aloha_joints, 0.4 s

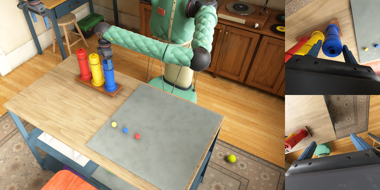R joints 115 61 -103 90 -78 99 -151, 781 -496 327, 0 0 -100, 0 -100 0, 110. L joints 89 27 -81 101 91 -99 -137, 734 -13 208, 0 0 -100, 51 86 0, 66. Torso joints 565. Base. Camera 1510 827 1080, -56 -43 -71, -60 80 -1
[1.559, 0.469, -1.407, 1.757, 1.594, -1.726, -2.384, 0.60, 2.002, 1.064, -1.797, 1.574, -1.364, 1.729, -2.638, 1.00, 0.565, 0.000, 0.000, 0.000]

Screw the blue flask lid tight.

[1.559, 0.471, -1.413, 1.758, 1.599, -1.720, -1.480, 0.60, 1.999, 1.064, -1.796, 1.575, -1.365, 1.727, -2.638, 1.00, 0.567, 0.000, 0.000, 0.000]
